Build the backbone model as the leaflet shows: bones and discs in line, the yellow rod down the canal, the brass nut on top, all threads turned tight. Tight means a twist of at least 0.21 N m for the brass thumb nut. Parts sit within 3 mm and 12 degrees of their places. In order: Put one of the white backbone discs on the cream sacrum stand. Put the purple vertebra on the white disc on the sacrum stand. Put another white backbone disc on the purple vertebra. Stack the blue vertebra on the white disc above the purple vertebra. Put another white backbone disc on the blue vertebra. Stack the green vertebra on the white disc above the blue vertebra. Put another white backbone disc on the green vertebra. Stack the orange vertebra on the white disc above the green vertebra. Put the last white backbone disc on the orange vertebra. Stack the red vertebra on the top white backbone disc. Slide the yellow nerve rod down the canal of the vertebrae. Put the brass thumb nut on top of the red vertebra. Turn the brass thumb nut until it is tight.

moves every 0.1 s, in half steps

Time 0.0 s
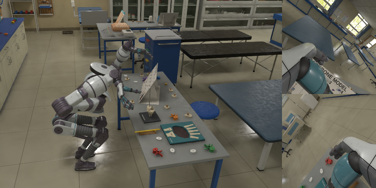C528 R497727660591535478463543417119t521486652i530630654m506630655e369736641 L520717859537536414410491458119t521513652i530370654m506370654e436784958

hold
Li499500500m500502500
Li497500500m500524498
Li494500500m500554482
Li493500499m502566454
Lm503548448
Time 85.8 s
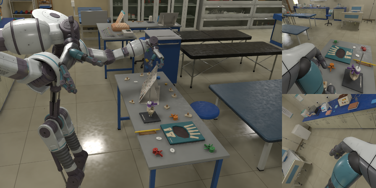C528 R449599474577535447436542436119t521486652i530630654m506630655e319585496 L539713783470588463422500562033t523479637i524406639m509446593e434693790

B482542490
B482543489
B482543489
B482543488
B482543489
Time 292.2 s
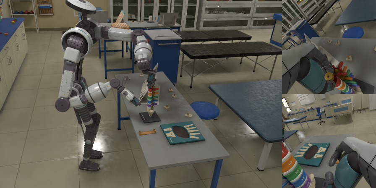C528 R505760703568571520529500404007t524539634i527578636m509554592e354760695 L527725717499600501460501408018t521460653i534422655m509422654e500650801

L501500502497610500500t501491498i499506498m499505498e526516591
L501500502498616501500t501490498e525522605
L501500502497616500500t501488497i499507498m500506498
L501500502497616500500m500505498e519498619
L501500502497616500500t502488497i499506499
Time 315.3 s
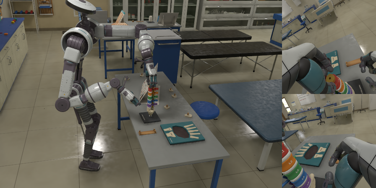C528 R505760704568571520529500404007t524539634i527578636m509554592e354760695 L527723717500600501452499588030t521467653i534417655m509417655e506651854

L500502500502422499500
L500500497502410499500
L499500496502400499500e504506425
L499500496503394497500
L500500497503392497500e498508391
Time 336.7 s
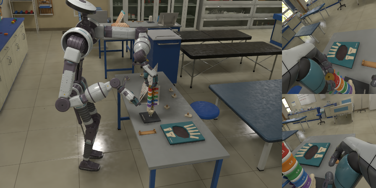C528 R506759704568571520529500404007t524539634i527578636m509554592e354760695 L527726717500600502417499556018t522461653i533424655m509423654e507654847

L500498500496588501500m500506498
L500496500496580501500
L500496500496574501500
L500496500497568503500e498504510
L500496500497566503500
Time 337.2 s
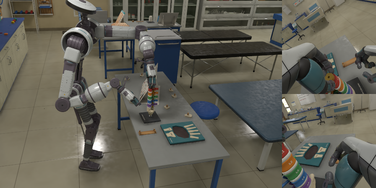C528 R505760703568571520529500404007t524539634i527578636m509554592e354760695 L527726718501600501466500594017t522461653i534424654m509423655e506654855

L500496500498566501500
L500496500498566501500e496576480
L500496500500568500500e493602464
L500498500500576500500
L500498500500584500500
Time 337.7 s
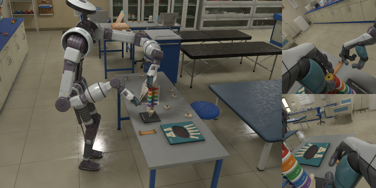C528 R505760704568571520529500404007t524539634i527578636m509554592e354760695 L527726718500600500530500595017t522461653i534424654m509423655e505671849

L502496499500584500500
L499496498501574502500
L499496498503554500500
L500496500503528500500
L498496501
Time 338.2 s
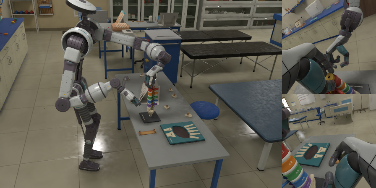C528 R506760703568571520529500404007t524539634i527578636m509554592e354760695 L527726717499600499574501567017t523462653i534424654m509424655e504674833

hold
L498496501502500499500
Lt498492498i499504499m500504498
L498494501t499497499i500502499m500502499
L498492504502500499500t500501500i500499500m500499500
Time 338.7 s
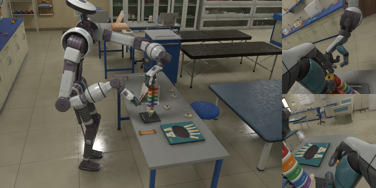C528 R506760703568571520529500404007t524539634i527578636m509554592e354760695 L527726717500600500575500566018t523462653i534424654m509424655e504674833

L498490504502494499500
L500490503502482499500t500501500i500499500m500499500
L500496503502452499500i500499500e503492556
L500500503500422500500t500503500i500497500m500498499
L498500504499410498500t500503500i500496500m500497499e504468592
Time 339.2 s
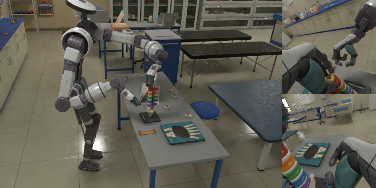C528 R505760703568571520529500404007t524539634i527578636m509554592e354760695 L527724718500600502545498589024t523465653i534421654m509421655e505672842

L498500504497414500500m500497500e503454580
L500496500496420498500
L499502498497424500500
L496502498497426500500e495508531
L496500498497424500500m500498500e489566518
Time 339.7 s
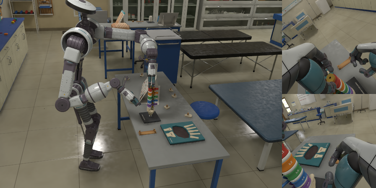C528 R505760703568571520529500404007t524539634i527578636m509554592e354760695 L527724718500600501479499598028t523466653i534418654m509418655e505663855

L497504500499420498500t499500500i500499500e480618501
L502502499499420498500m500499499e477622480
L502498499500426497500e482584470
L500500497500440497500
L499500496502466496500t499500500
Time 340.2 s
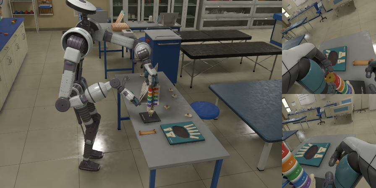C528 R505760704568571520529500404007t524539634i527578636m509554592e354760695 L527724718499600500430500572029t522466653i534418654m509417654e501685852

hold
L501500502
hold
hold
L499506498t500496500i500503500m500503500
